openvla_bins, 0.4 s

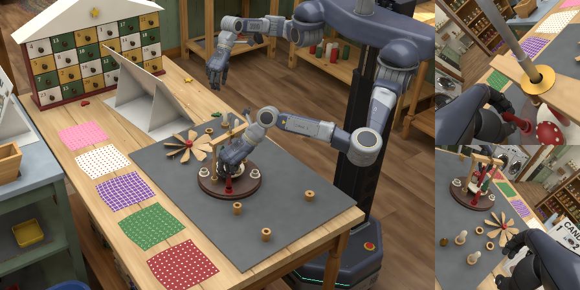R 11 -240 1976, 0 80 60, -51 51 -69, 36, tips 15 21 125, 23 72 125, 7 72 125, -10 40 66, -21 39 60. L 40 92 1643, -4 80 60, 93 -20 32, 8, tips 16 -36 125, 23 -60 125, 6 -58 125, -10 -43 56, -22 -42 51. Base. Camera 1166, 0 -80 -60

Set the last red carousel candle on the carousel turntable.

128 128 128 128 128 128 94 128 128 128 128 128 128 128 128 128 128 128 128 128 128 128 128 141 138 128 128 128 0 128 128 128 128 128 128 128 128 128 128 128 128 128 128 128 128 128 128
